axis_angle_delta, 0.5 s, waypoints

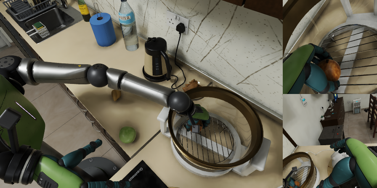R 480 -213 423, 67 41 -62, 53 -85 0, 96, tips 15 -12 123, 21 106 124, 4 106 125, -13 107 122, -28 104 102. L 764 9 77, -11 -6 -99, -97 -20 12, 51, tips 15 -12 124, 21 -78 125, 4 -79 126, -12 -73 122, -28 -74 109. Camera 579 -335 815, -4 60 -80, 99 -8 -11

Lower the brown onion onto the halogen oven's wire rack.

right position: 0.0 0.0 0.0
left position: 0.0 0.0 -0.5; rotation: -0.66 -0.05 -0.75 0.7; gripper: 3.6; thumb: 0.2 -1.8 -0.2; index: 0.0 1.1 -0.1; middle: 0.0 0.7 -0.2; ring: 0.0 0.2 0.0; little: 0.0 0.0 0.0
